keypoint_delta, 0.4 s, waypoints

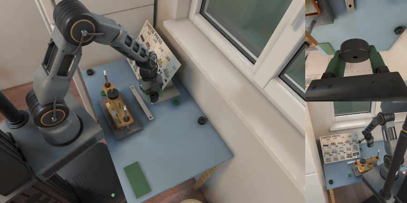R 27 753 575, 19 94 -29, 84 -1 54, 54. Base. Camera 965, 2 81 59, 100 -3 0

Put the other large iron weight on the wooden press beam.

R346478474501499506489499488 B500500500
